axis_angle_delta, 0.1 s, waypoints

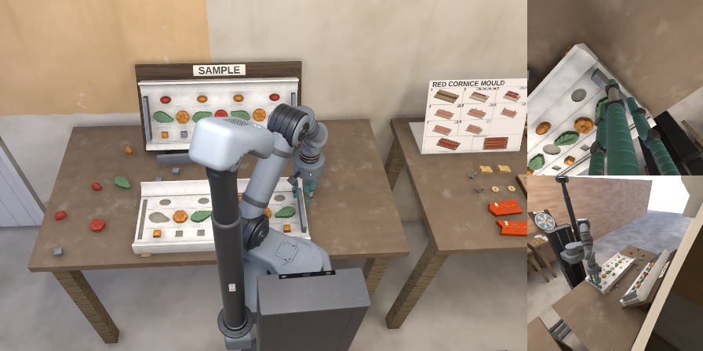R 434 -93 97, 0 1 -100, -2 -100 -1, 42. Base. Camera -488 156 1314, 64 -7 -76, -9 -100 2

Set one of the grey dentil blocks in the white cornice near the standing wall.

position: 10.1 -0.7 0.1; rotation: -0.64 0.44 -0.63 0.9
base: 0.0 0.0 0.0
